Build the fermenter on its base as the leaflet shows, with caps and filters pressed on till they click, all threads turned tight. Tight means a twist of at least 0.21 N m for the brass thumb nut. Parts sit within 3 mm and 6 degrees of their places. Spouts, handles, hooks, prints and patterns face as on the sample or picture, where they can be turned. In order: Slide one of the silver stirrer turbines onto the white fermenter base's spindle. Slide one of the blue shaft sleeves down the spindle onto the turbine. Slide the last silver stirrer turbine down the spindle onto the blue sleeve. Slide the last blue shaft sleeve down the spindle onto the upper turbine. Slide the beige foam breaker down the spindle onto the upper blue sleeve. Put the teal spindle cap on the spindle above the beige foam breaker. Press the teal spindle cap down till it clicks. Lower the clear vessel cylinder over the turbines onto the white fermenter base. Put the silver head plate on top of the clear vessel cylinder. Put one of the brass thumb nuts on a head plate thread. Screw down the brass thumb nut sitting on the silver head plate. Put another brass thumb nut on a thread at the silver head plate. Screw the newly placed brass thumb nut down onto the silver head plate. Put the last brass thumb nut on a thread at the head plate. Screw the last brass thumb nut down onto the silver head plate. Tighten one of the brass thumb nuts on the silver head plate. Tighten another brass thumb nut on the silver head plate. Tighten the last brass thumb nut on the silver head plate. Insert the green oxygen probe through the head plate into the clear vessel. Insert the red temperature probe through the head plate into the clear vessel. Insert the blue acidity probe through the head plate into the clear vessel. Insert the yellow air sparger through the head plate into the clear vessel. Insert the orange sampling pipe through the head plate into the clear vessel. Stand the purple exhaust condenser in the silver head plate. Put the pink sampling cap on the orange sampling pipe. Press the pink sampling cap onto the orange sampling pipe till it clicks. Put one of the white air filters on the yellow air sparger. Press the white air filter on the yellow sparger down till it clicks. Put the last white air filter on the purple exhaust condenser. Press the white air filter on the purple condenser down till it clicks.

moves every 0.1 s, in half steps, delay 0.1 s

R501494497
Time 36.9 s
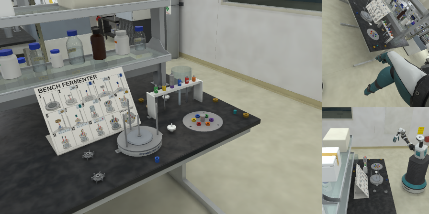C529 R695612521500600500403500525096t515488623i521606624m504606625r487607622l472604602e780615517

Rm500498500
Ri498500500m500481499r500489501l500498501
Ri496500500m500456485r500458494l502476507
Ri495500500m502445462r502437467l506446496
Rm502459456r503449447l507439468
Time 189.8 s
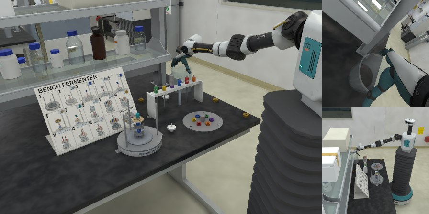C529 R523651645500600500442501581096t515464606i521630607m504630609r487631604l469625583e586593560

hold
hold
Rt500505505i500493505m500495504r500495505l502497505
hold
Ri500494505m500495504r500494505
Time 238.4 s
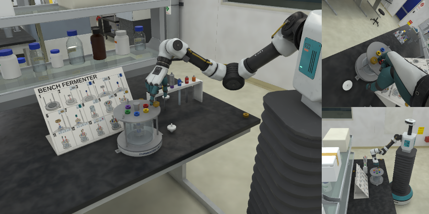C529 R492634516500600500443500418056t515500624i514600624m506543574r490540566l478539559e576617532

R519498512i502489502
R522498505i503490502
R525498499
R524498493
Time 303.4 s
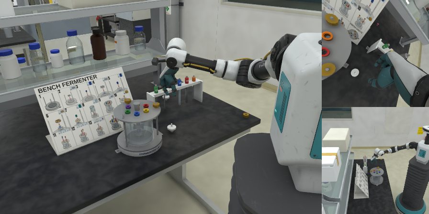C529 R508637533521595478453530583028t515517624i515576625m507544574r490540566l479539560e583597490

R553518514498540489500
R553518514498540489500
R553516514501540490500
R552516515501540490500
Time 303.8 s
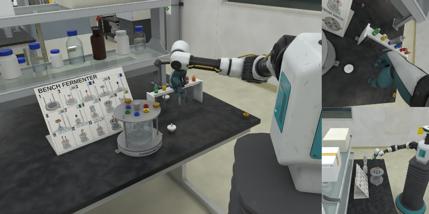C529 R518641536521593471480533592028t515517624i515576625m507544574r490540566l479539560e588594492

R553516514503540489500
R554516512503538489500
R554514512503538489500
R543510509502532492500
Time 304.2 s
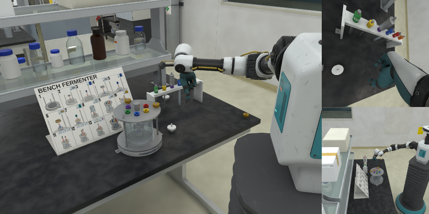C529 R528645540519593467508532594028t515517624i515576625m507544574r490540566l479539560e591591493

R523504503
R506498499
R501496497
R501496497500500500500
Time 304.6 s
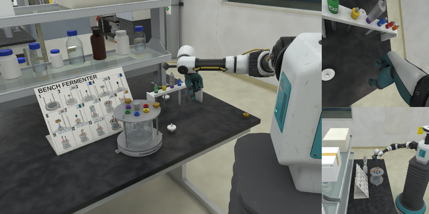C529 R533647541517592466519531593028t515517624i515576625m507544574r490540566l479539560e592591493

R501496497
R503498498502502499500
R520504502502516496500
R540510508503530493500
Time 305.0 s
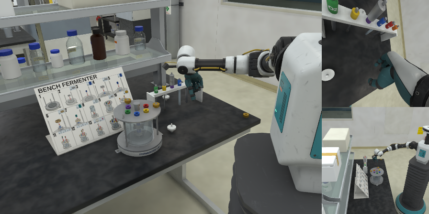C529 R534647541517592466523530592028t515517624i515576625m507544574r490540566l479539560e592591493

R554514512504538491500
R556516511504540491500
R555516509505540490500
R553514510506540491500
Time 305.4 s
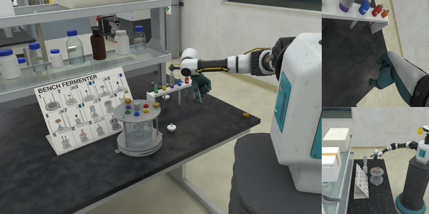C529 R543651543513592464546527585028t515517624i515576625m507544574r490540566l479539560e593589494

R554514507506540491500
R554512507506540491500
R555514506506540491500
R555514506508540490500
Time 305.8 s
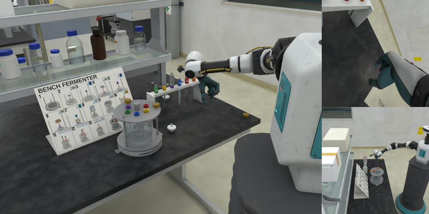C529 R554655546508593465571519568028t515517624i515576625m507544574r490540566l479539560e595588494

R554512504508540490500
R554512504508540490500
R554512504509540492500
R555512502509538492500
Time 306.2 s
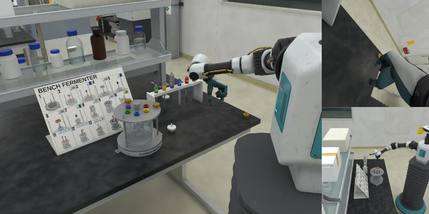C529 R565658548505595468588511546028t515517624i515576625m507544574r490540566l479539560e596589494

R555510502512538493500
R555510502512538493500
R555510502512540493500
R555510502510540494500
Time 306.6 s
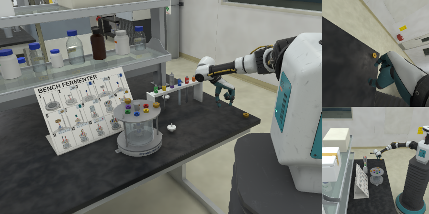C529 R575662550502597475598504521028t515517624i515576625m507544574r490540566l479539560e598587494

R554512500513540494500
R553510498513538494500
R554510500515538493500
R553510498515538493500
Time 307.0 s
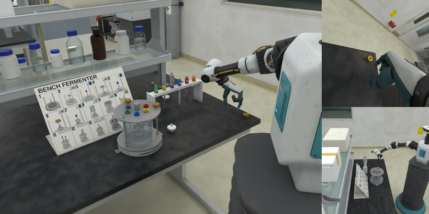C529 R586665551500599484600499494028t515517624i515576625m507544574r490540566l479539560e599587494

R552512497515538493500
R552510497516536495500
R546510495515532498500
R542510496513528499500
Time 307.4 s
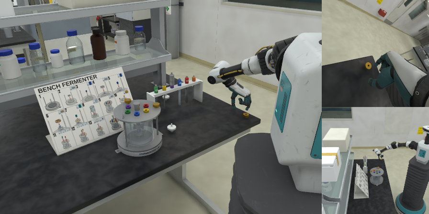C529 R596668552500600494595498469028t515517624i515576625m507544574r490540566l479539560e601586494

R534512494511522498500
R526514493509516499500
R515508493
hold
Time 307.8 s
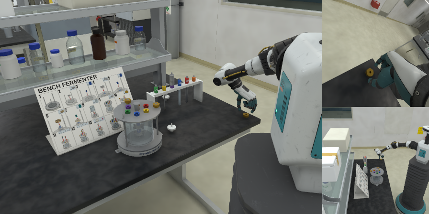C529 R602672552500600500591500458028t515517624i515576625m507544574r490540566l479539560e603587493

R499494494500500500500
hold
hold
hold
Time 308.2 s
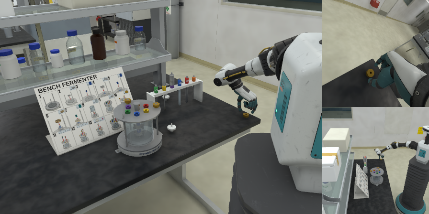C529 R601672552500600500591500458028t515517624i515576625m507544574r490540566l479539560e602588493

hold
hold
R498492489
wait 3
R502500499
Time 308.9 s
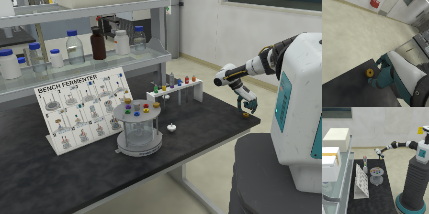C529 R601672552500600500591500458028t515517624i515576625m507544574r490540566l479539560e603586493

R503508501
R501514497
R500514493
R500514493
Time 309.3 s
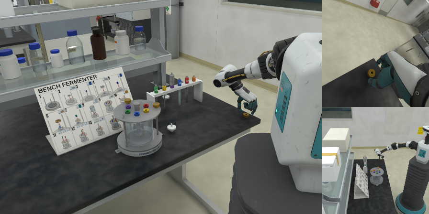C529 R602675553500600499591500458028t515517624i515576625m507544574r490540566l479539560e600593491

R500514493
R499506494
hold
hold
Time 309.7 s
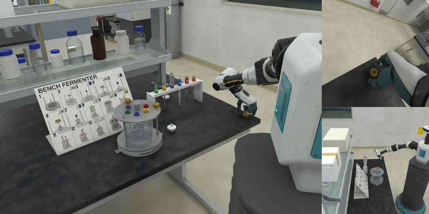C529 R602678553500600499591500458028t515517624i515576625m507544574r490540566l479539560e597597490

hold
Rt500505500i500495500
hold
Rt500505500i500495500
Rt500504500i500495500
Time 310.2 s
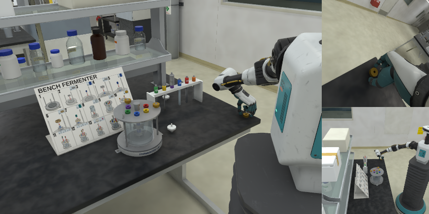C529 R602678553500600500591500458022t515521624i515572625m507544574r490540566l479539560e597597490

Rt500504500i500495500
Rt500504500i500495500
Rt500504500i500495500
Rt500504500i500495500
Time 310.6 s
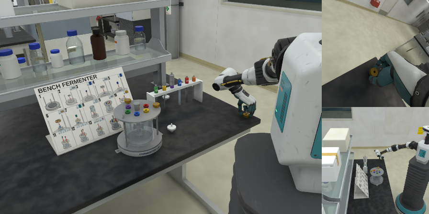C529 R602678553500600500591500458015t515525624i515567625m507544574r490540566l479539560e597597490

Rt499500500i500499500
Rt500506498i501493498r500500499l500500499
Rt501513497i502487496m500500497r500500497l501500497
Rt502518495i503483494
R500482493i502484495m500500497r500500497l501501497
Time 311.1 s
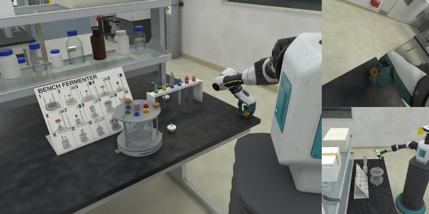C529 R602678553500600500591500458012t515526624i515564625m507544572r490540565l479539558e597597490

R501462495t502517495i502484495m500500497r500500497l501500497
R488446496500494500500m500500497r500500497
R467444496497484499500m500500497r500500497l500500498
R445450498496474498500
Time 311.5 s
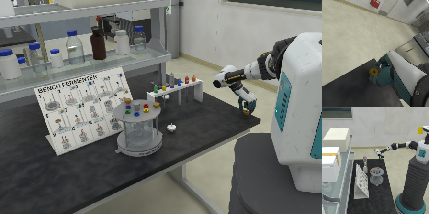C529 R600672553500600500592500461012t515527624i515564625m507544568r490540561l479539555e602587493

R432458499496466498500i503483495m500500497r500501497l500500498
R427466500496462500500
R426470498497460502500m500500497r500501498l500501498
R428472497497460502500
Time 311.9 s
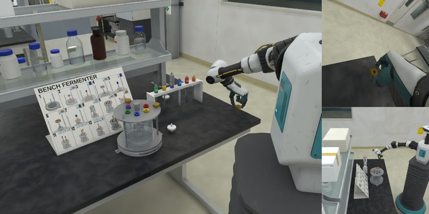C529 R587665554501600497599498483012t515527624i516565625m507544565r490540558l479539553e600585494

R430472496498458501500m500501498r499501499
R432474497498458501500
R434474496498460501500r500501499l500501499
R435474493499460503500
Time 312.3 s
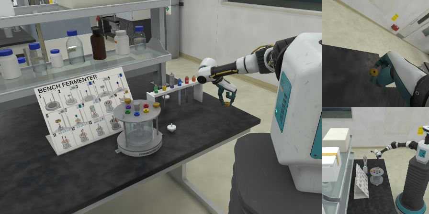C529 R573660554502600496599499512012t515527624i516565625m507545563r490541557l478541552e598588494

R436474492499460503500
R436474492499458503500r499501499
R437476489499458503500
R440476490499458503500
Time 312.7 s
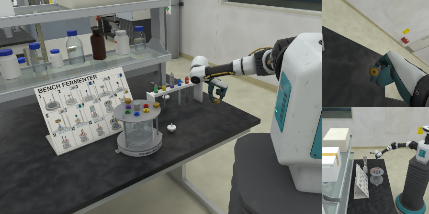C529 R560656553502600495592500539012t515527624i516565625m507545563r490542556l478542551e597590493

R440474490499458503500
R442474489499460503500
R441476487498460501500
R441476487498460501500
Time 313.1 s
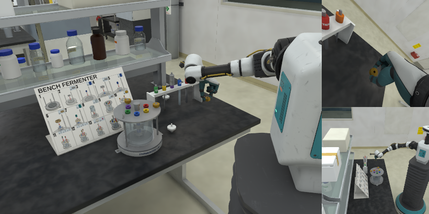C529 R548652552502600495577502564012t515527624i516565625m507545563r489542556l478542551e595592492

R441476484499458503500
R443476483499458503500
R446476484499458503500
R445476482498460501500
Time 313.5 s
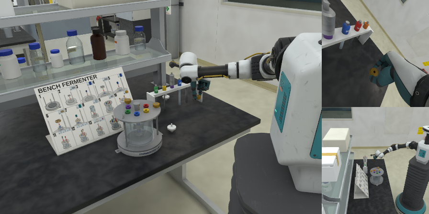C529 R536648549502600494556503583012t515527624i516565625m507545563r489542556l478542551e593595492

R446476481498460501500
R445476479498460501500
R448476480499458503500
R457480484499466503500
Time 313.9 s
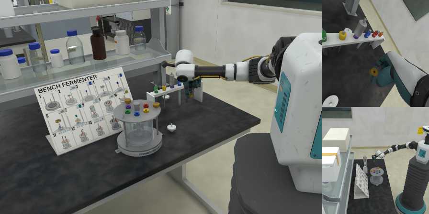C529 R525643546504600494531505595012t515527624i516565625m507545563r489542556l478542551e591597491

R478488490
hold
R501496497500500500500
hold
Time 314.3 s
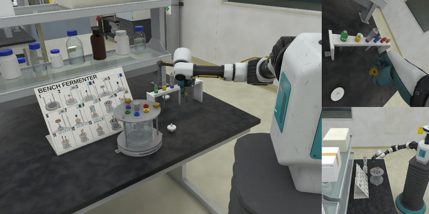C529 R521642544503600494519505598012t515527624i516565625m507545563r489542556l478542551e590598490

R498494497500498500500
R481490488500484500500
R462482481498470501500
R450476476498460501500t503516496r500501500
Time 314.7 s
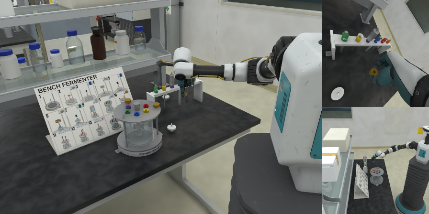C529 R519641543504600494512506599012t515527624i516565625m507545563r489542556l478542551e590598490

R448474476498458501500
R448476473501458502500
R449476470499458503500
R451476469499460503500
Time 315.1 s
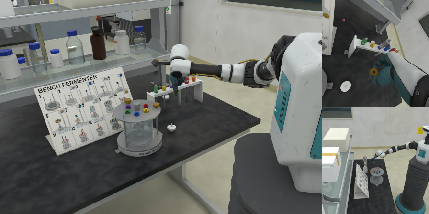C529 R509637539505600495484506598012t516527624i516564625m507545563r490543556l478542551e586600489

R450476467498460501500
R450476465501460502500
R452476464501458502500
R453476461499458503500
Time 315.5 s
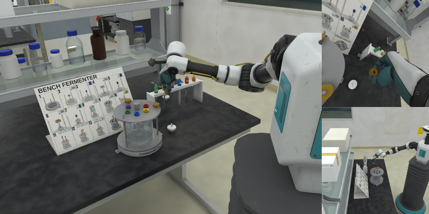C529 R499633533505600496457506590012t516527624i516564625m507545563r490543556l478542551e582603487

R452474459499458503500
R452476456499460503500
R452474456499460503500
R452476452499458503500
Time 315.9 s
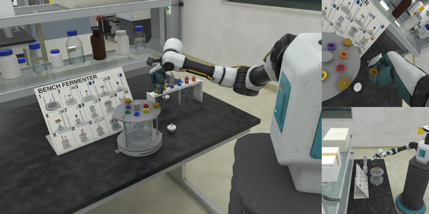C529 R489629525505600497433506574012t516527624i516564625m507545563r490543556l478542551e575606485

R454476451499458503500
R453476446499460503500
R454476444499460503500
R454478439499458503500
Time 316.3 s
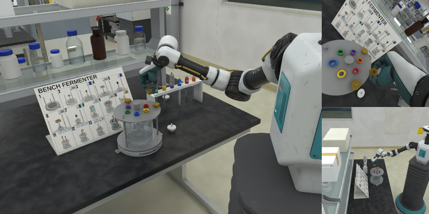C529 R480624515504600498415505552012t516527624i516564625m507545563r490543556l478542551e567609481

R454480436499458503500
R453484430500460504500
R453490426500460504500
R452498421500460504500
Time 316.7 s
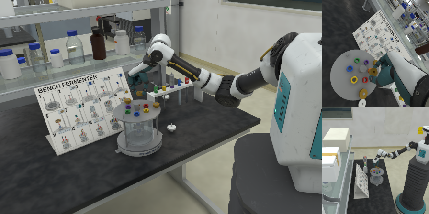C529 R470622503503600499403503526012t516527624i516564625m507545563r490543556l478542551e557612474

R453504419500460504500
R458512423499464503500
R464520433499470503500
R473526448499478503500
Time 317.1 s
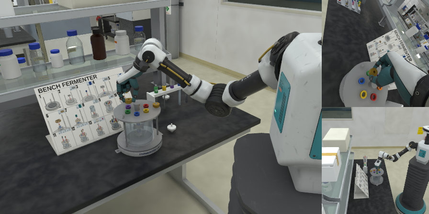C529 R461624488501600499400501500012t516527624i516564625m507545563r490543556l478542551e547616464

R484526465501486502500
R494516483
R500504493500498500500t500517495
hold
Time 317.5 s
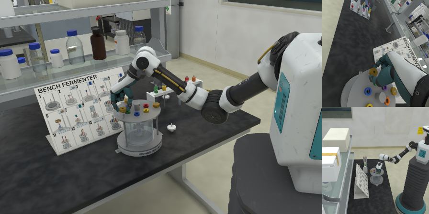C529 R457628482500600500400500491012t516527624i516564625m507545563r490543556l478542551e546618461

hold
hold
hold
hold
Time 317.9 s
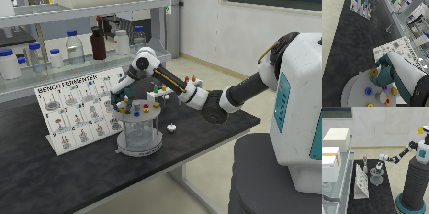C529 R457629482500600499400500491012t515527624i516564625m507545563r490543556l478542551e546618461

R503498501
Rt503516495
hold
hold
hold
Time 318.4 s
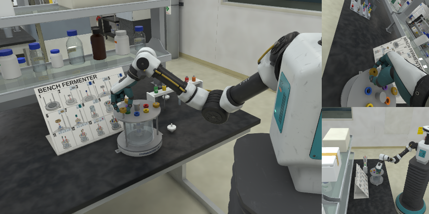C529 R458629482500600499400500491012t516527624i516564625m507545563r490543556l478542551e546618461

R501500497
R501504497
R503506498
R503506498
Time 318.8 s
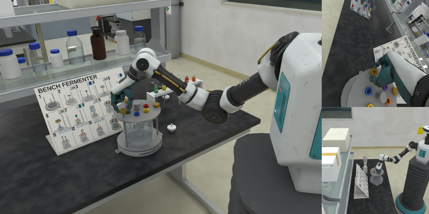C529 R457630482500600499400500491012t516527624i516564625m507545563r490543556l478542551e546618461

R502506499
R501506497
R502508496
R502508496
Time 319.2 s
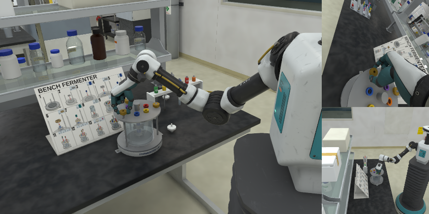C529 R457632482500600499400500491012t516527624i516564625m507545563r490543556l478542551e547619461

R503506498
R503506498
R503506498
R502506496
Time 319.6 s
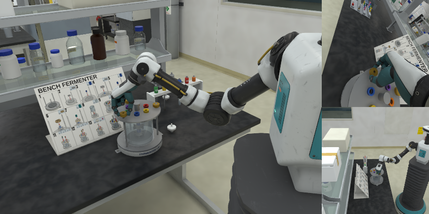C529 R457634483500600499400500491012t516527624i516565626m507545563r490543556l478542551e548620460

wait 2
Rt501514497i502484495
Rt501506499i501493498
Rt500499500i500501500
R503500498t500498500i500503500
Rt500496500i500504500
Rt500487500i500514500m500499504r500499502l500499501
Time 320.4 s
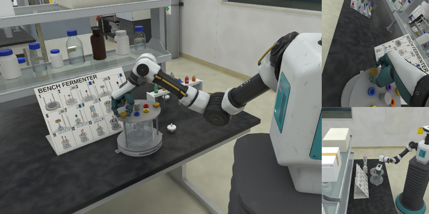C529 R458635482500600499400500491015t515526624i515568626m507545563r490543556l478542551e548620460

Rt500476500i501526499m500499506r500498506l501498505
Rt500479500i500523499m499500506r500499504l500499504
Rt500486500i500513499m499500506r501497504l500499503
Rm500500505r500498504l500500502
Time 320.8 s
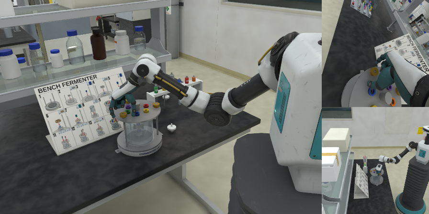C529 R458635483500600499400500491046t515506624i516590625m507544568r490541561l478540555e548620460

hold
Rm500500502r500500502l501500502
Rr500501502
R503496498l500500502
R505494497l500500502
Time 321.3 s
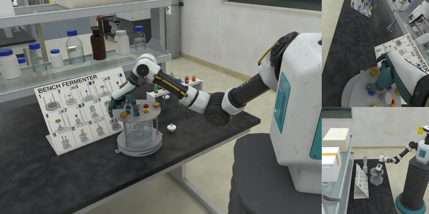C529 R458635483500600499400500491054t515500624i515594625m506544574r490540565l479540558e548620460

R508494498
R511496498
R511496498
R511496498
